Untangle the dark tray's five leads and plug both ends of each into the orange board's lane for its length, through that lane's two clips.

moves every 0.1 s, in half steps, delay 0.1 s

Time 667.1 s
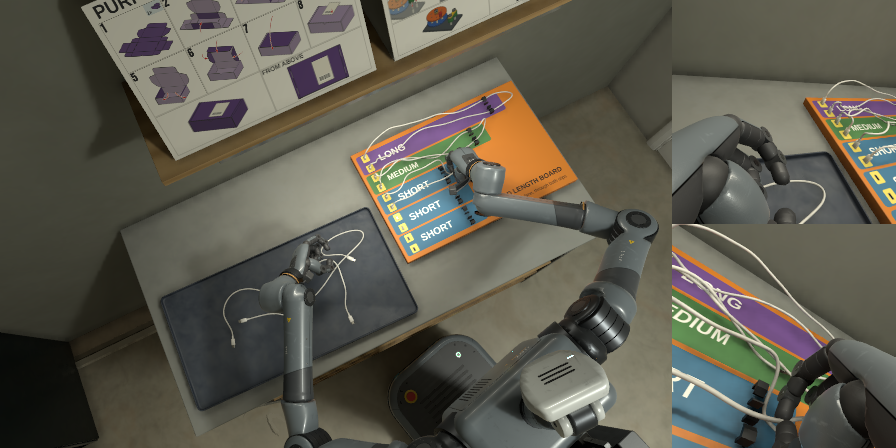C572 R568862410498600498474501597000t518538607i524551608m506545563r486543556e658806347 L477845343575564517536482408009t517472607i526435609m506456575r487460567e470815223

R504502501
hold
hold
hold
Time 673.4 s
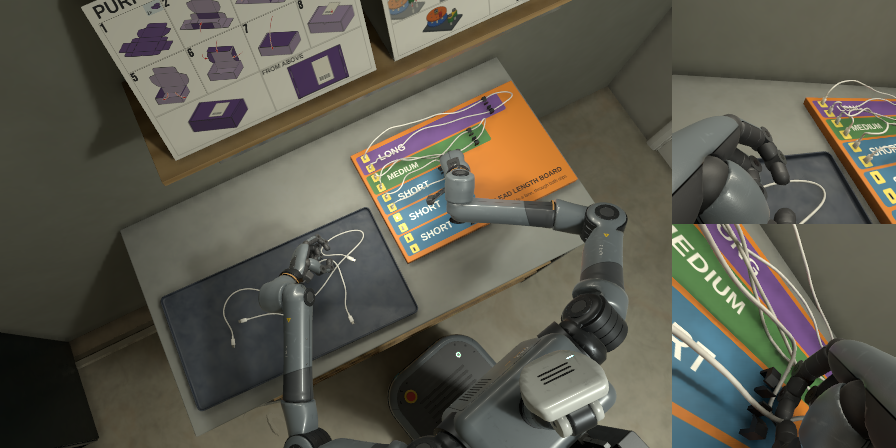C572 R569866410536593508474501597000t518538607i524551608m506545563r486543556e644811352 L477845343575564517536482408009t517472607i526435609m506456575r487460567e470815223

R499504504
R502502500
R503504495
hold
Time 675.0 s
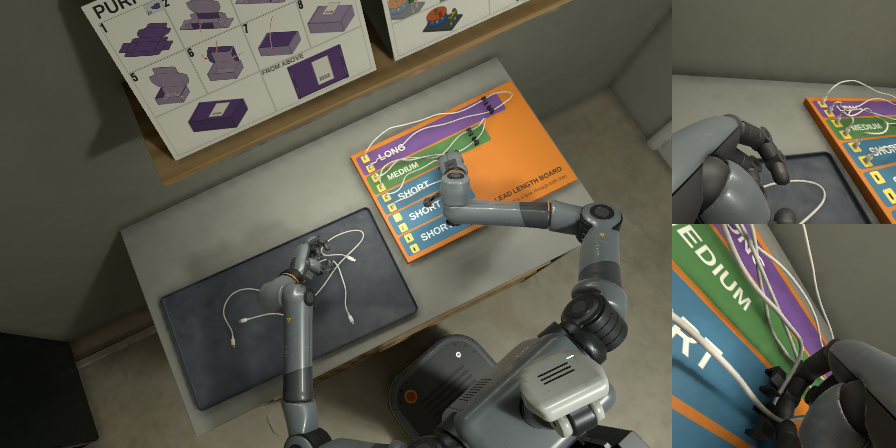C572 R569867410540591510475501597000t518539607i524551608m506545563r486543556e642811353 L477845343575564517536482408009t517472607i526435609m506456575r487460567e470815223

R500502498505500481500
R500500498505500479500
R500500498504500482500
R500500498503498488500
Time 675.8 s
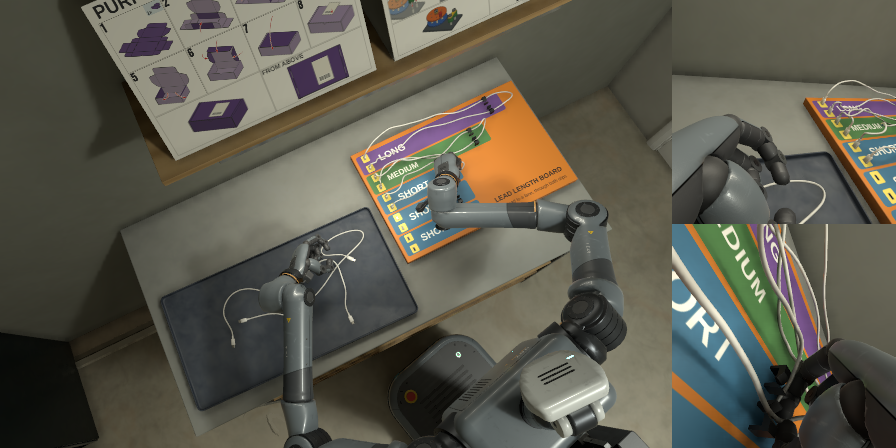C572 R569866410556582514474501597000t518539607i524551608m506545563r486543556e635812355 L477844342575564517536482408009t517472607i526435609m506456575r487460567e470815223

hold
R502494500497500514500
R502488500491500529500
R502482500488500540500
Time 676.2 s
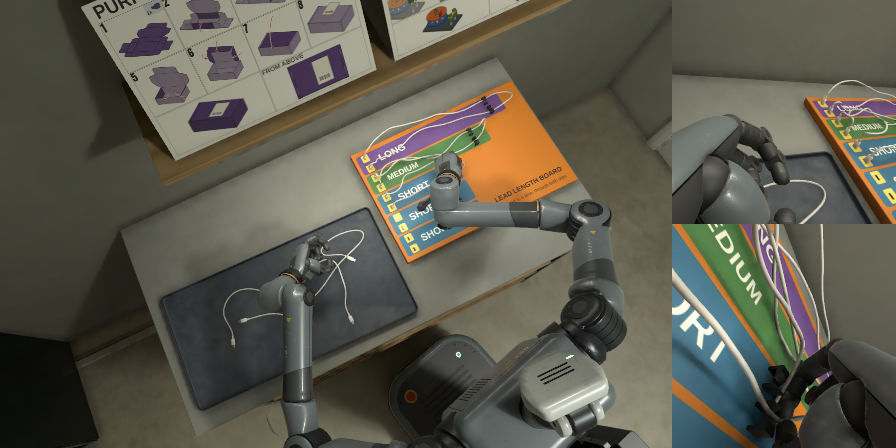C572 R569866410550586512474501597000t518539607i524551608m506545563r486543556e637811354 L477845343575564517536482408009t517472607i526435609m506456575r487460567e470815223

R502478499487502548500
R502480492486502550500
R500486490488500549500
R498490489491500539500e550484479
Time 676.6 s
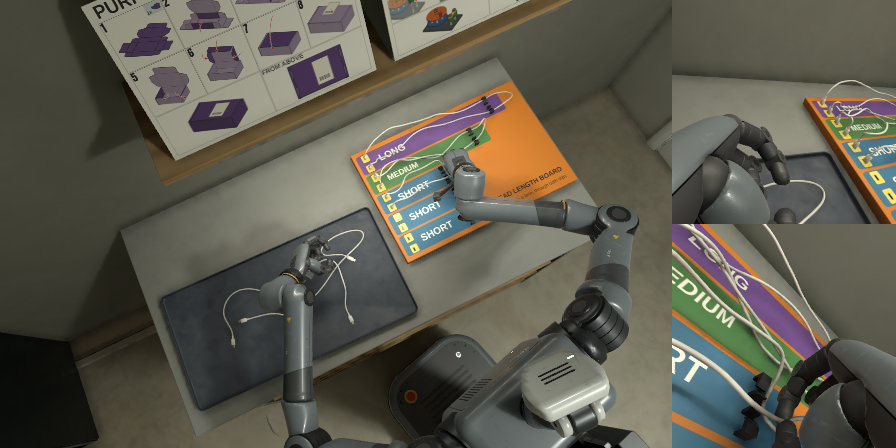C572 R568862409517598503475501597000t518539607i524551608m506545563r486543556e649809351 L478845343575564517536482408009t517472607i526435609m506456575r487460567e470815224

R500492492492500527500
R499496496497500514500
R500500498499500504500
hold
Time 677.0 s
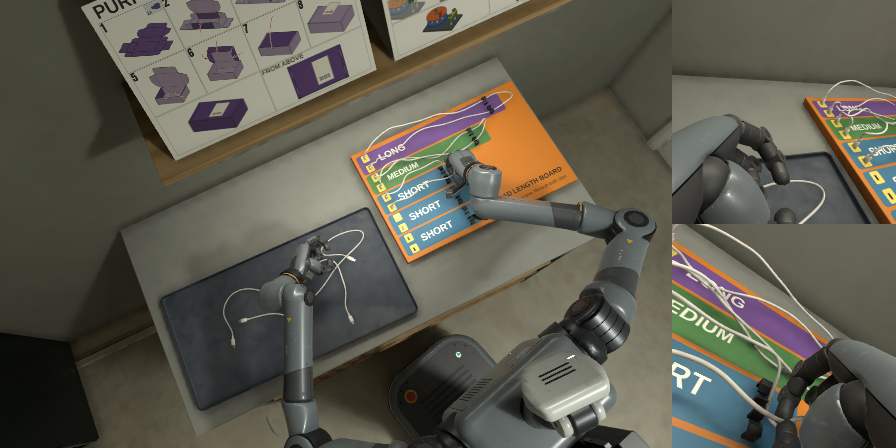C572 R568861407500600499474501597000t518539607i524551608m506545563r486543556e657806347 L478844343575564517536482408009t517472607i526435609m506456575r487460567e470815224

R500500500
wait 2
Rt501506497i500495497m500500501r500499501
Rt500500499i500502499m500499505r500498504
Rt500494500i501509500m500498508r500498507
Rt499491501i501512501m500500506r500500507
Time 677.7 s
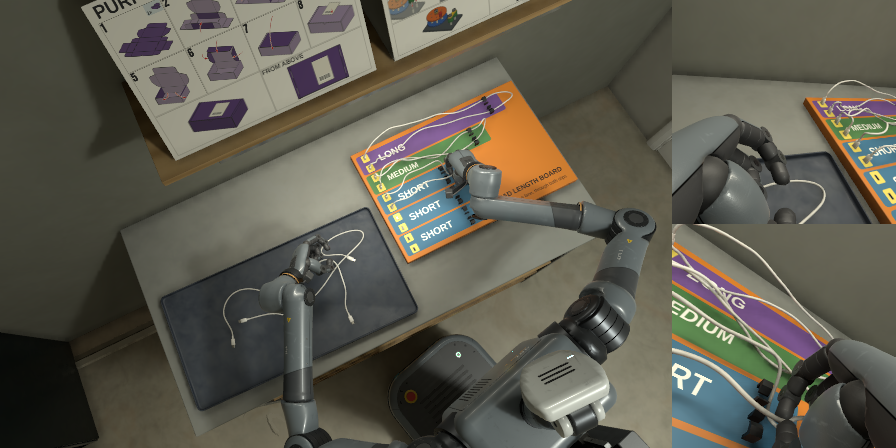C572 R567861407500600499474501597000t517538607i524552608m506544566r487542559e657806347 L478845343575564517536482408009t517472607i526435609m506456575r487460567e470815223

Rt500491501i501511501m500500506r500500506
Rt500495501i501505501m500501505r500499504
Rt500499500i500501500
R500500500
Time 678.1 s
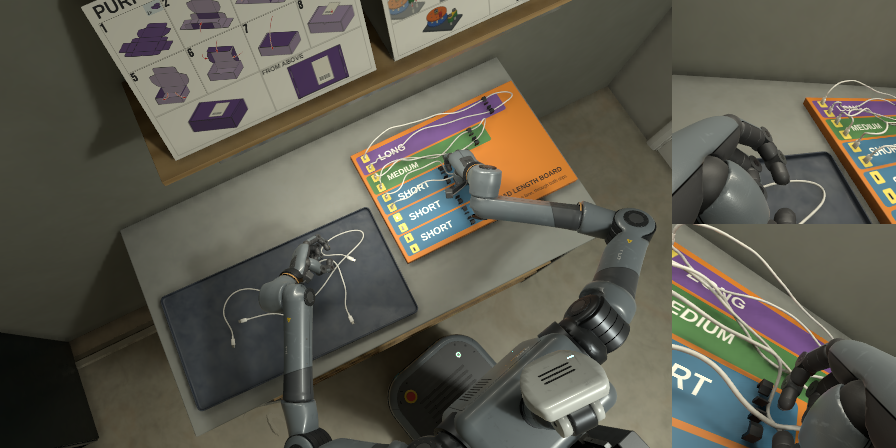C572 R567861407500600499474501597008t517529608i525563609m506544574r487541566e657806347 L478845343575564517536482408009t517472607i526435609m506456575r487460567e470815223

hold
hold
R503500503498498508500
R507502504494494517500
R511502505493490523500
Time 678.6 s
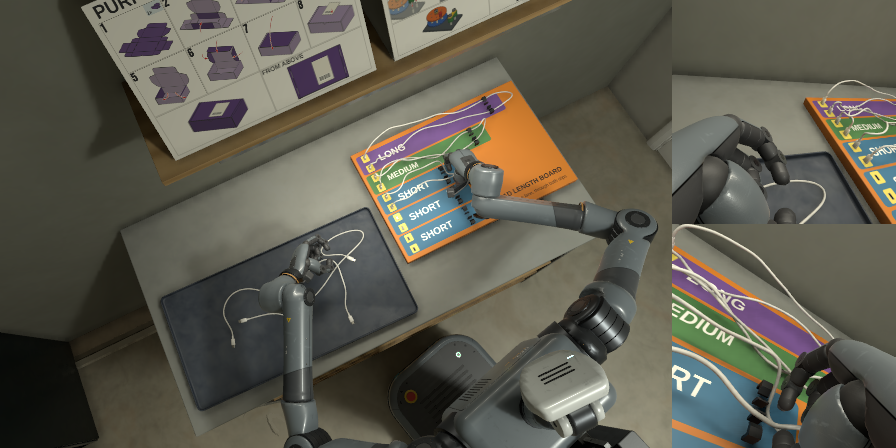C572 R568861407496600498473501596007t517530608i525563609m506544575r487540566e658806347 L477845343575564517536482408009t517472607i526435609m506456575r487460567e470815223

R513502505492490525500
R511502505493492523500
R507500504494494517500
hold
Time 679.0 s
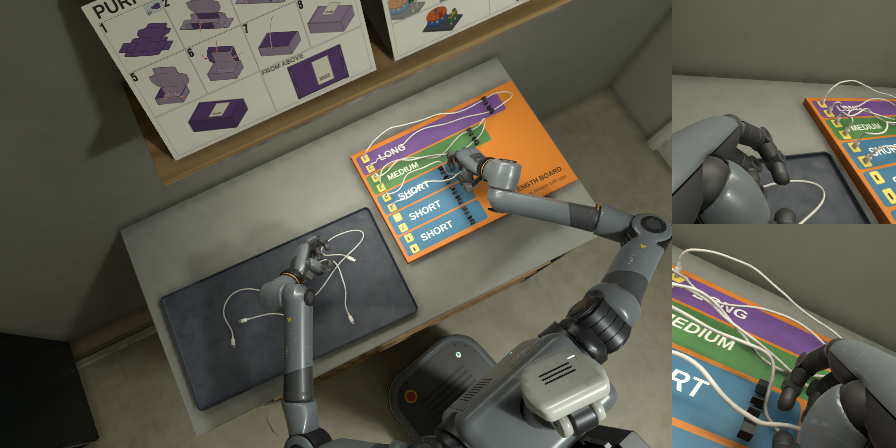C572 R569861408479597492466501594007t517530608i525563609m506544575r487540566e665803343 L478844343575564517536482408009t517472607i526435609m506456575r487460567e470815224

R502500500500500502500
hold
hold
R500496498
R501494496t500503500i500497500
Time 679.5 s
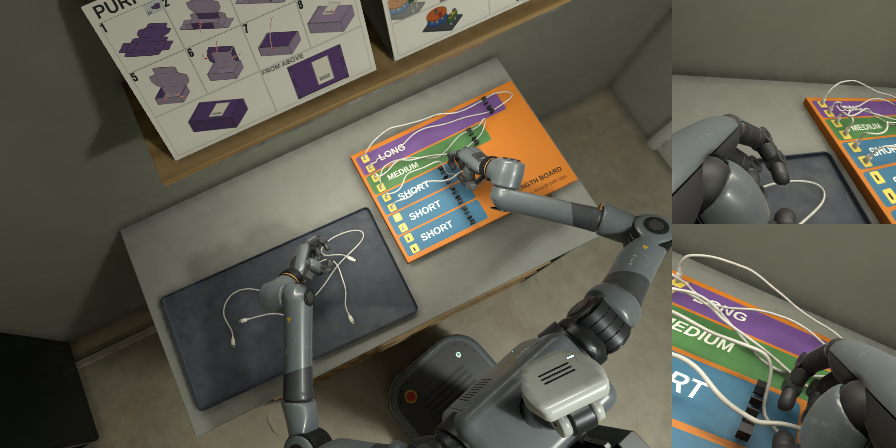C572 R570861408477597491466501594007t517530608i525563609m506544575r487540566e666803342 L478845343575564517536482408009t517472607i526435609m506456575r487460567e470815224

R501494496t500505500i499495500
Rt500505500
Ri499495500
Rt500502500i499495500
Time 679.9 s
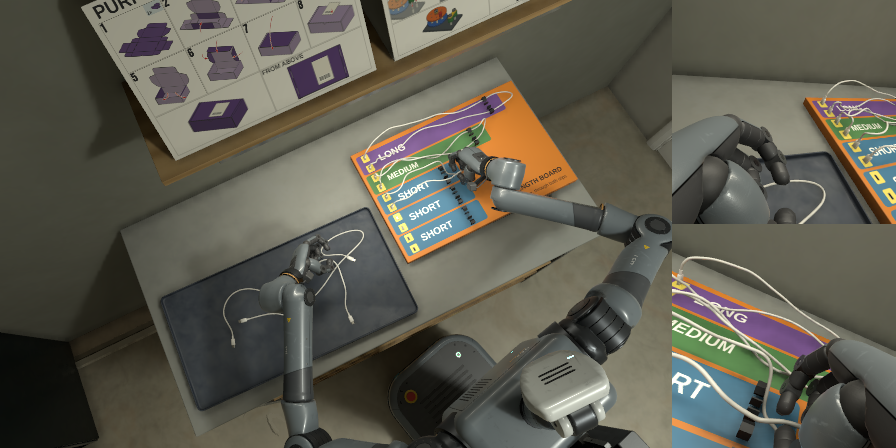C572 R570860408477597491466501594000t517534608i525558609m506544575r487540566e666802342 L478845342575564517536482408009t517472607i526435609m506456575r487460567e470815224

Rt500502500i499495500
Rt500503500i500495500
Rt500504500i500495500
Rt500504500i500495499
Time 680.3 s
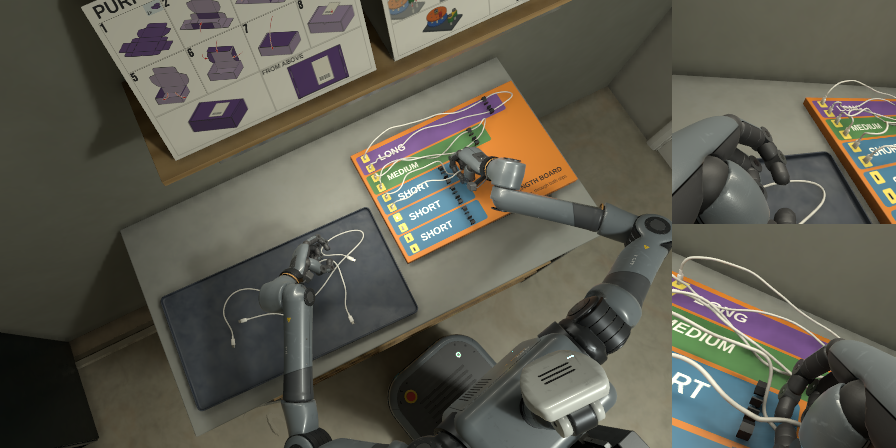C572 R570860408477597491466501594000t517537608i524553609m506544575r487540566e666802342 L478845343575564517536482408009t517472607i526435609m506456575r487460567e470815223

Rt500505499i500495498
Rt500502498i500497498
Rt501505497i500495497m500500498r500500499
Rt501508496i499492495m500500497r500500497
Rt501508496
Rm500500497r500500497
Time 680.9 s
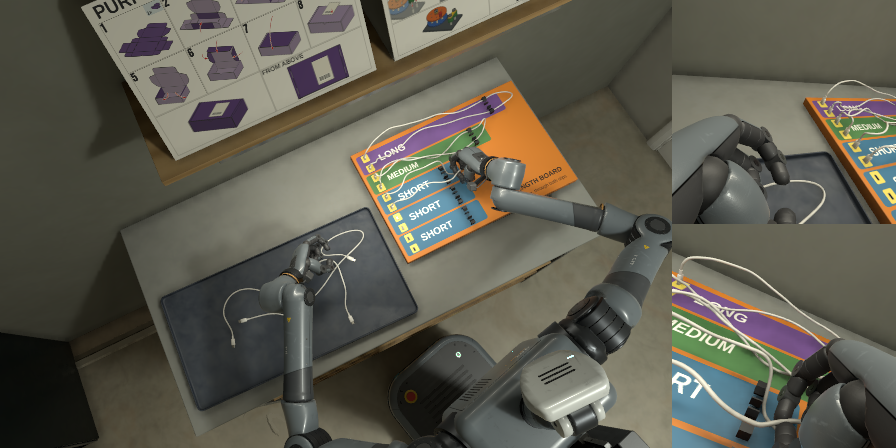C572 R570860408477597491466501594000t518537608i524551609m506544573r487540565e666802342 L478845343575564517536482408009t517472607i526435609m506456575r487460567e470815224

Rm500500497r500500497
Rm500500497
Rm500500497r500500497
Rm500500497r500500497
